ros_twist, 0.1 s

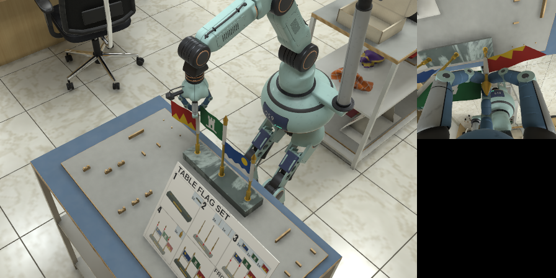R 502 14 1100, -4 -2 -100, -64 -77 4, 8, tips 0 -12 131, 10 6 132, -11 6 132. Base. Camera 1191 853 2137, -45 -51 -73, -76 65 2

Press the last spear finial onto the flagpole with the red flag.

twist: {linear: {x: -0.036, y: 0.005, z: -0.034}, angular: {x: 0.00, y: 0.00, z: 0.00}}
gripper: {position: 0.000}
thumb: {thumb_x: 0.000, thumb_y: 0.000, thumb_z: 0.000}
index: {index_x: 0.000, index_y: 0.000, index_z: 0.000}
middle: {middle_x: 0.000, middle_y: 0.000, middle_z: 0.000}
cmd_vel: {linear: {x: 0.000, y: 0.000}, angular: {z: 0.00}}
